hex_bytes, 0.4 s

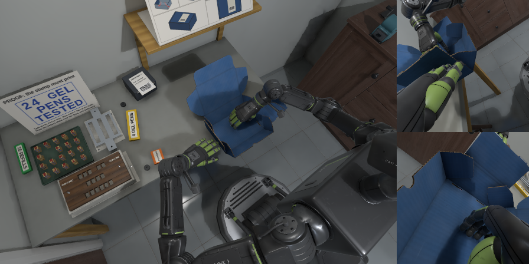R 258 911 450, -1 100 1, -88 0 -47, 56, tips 15 12 124, 21 85 125, 4 83 125, -13 85 122, -28 87 109. L 55 876 246, 8 99 7, -75 11 -65, 30, tips 55 -104 74, 27 -144 97, 4 -154 100, -18 -145 97, -40 -123 85. Base. Camera 1668, 5 91 40, 100 -6 0

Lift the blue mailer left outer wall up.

7908057F8800800800627800800800800800800800800800800800800800800800790A885E77ED80B722ADA8008008008008008008007F47FD800800800800800800800800800
